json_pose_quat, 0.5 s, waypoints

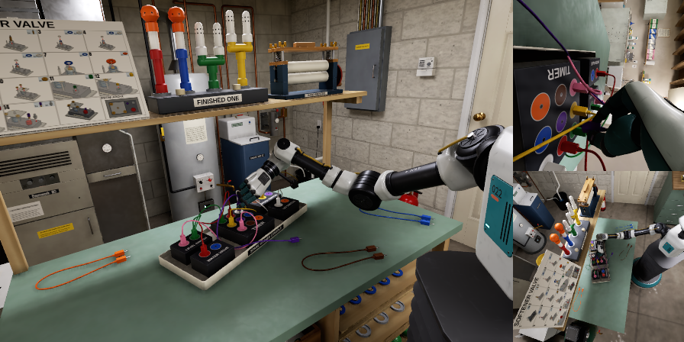R 645 -383 115, 76 10 -64, -9 99 6, 2, tips 15 36 124, 16 59 125, 6 45 63, -10 43 56, -22 42 51. Base. Camera 357 489 547, 24 -92 -32, -97 -23 -6
{"arm": {"position": [0.645, -0.383, 0.115], "rotation": [0.420, -0.027, 0.906, 0.044], "gripper": 0.002, "thumb": [0.015, 0.036, 0.124], "index": [0.016, 0.059, 0.125], "middle": [0.006, 0.045, 0.063], "ring": [-0.010, 0.043, 0.056], "little": [-0.022, 0.042, 0.051]}, "base": [0.000, 0.000, 0.000]}

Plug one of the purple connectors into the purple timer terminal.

{"arm": {"position": [0.628, -0.375, 0.121], "rotation": [0.422, -0.017, 0.904, 0.066], "gripper": 0.000, "thumb": [0.016, 0.050, 0.119], "index": [0.018, 0.045, 0.121], "ring": [-0.011, 0.043, 0.056], "little": [-0.021, 0.042, 0.051]}}
